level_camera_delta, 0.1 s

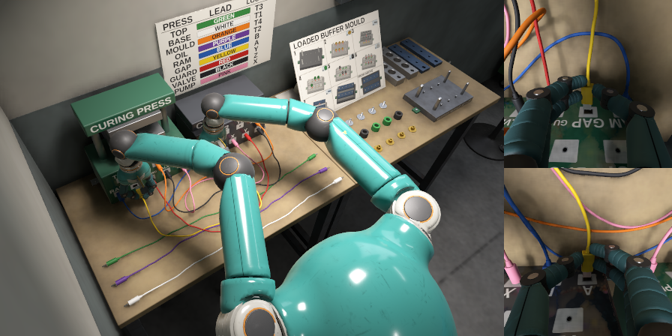R -83 977 810, -6 100 2, -80 -4 -60, 8, tips 0 -14 144, 12 10 146, -12 13 146. L -285 975 667, -1 100 5, -86 2 -51, 8, tips 0 13 144, 12 -9 146, -12 -14 146. Base. Camera 1025, 4 78 62, 100 -5 0

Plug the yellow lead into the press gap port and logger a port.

R500499501498497502492t500516492i500488495m500487494 L498500501504499497492t500483491i500514494m500513494 B500500500
